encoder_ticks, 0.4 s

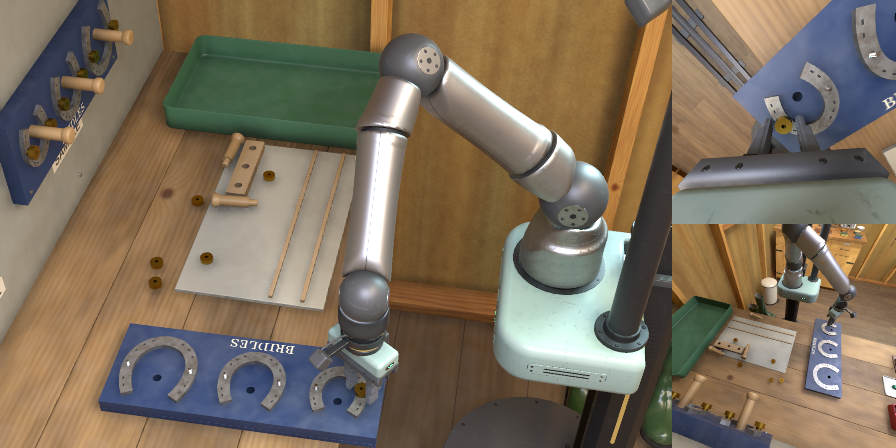R joints -1 46 61 117 -53 51 -145, 344 332 53, 0 0 -100, 84 -55 0, 33. Torso joints 522. Base. Camera 193 1322 1373, 14 -71 -69, -98 -19 0
2036,2567,2737,3375,1443,2632,403,33,522,0,0,2048

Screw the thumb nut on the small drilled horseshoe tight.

2041,2568,2743,3377,1439,2631,382,0,522,0,0,2048
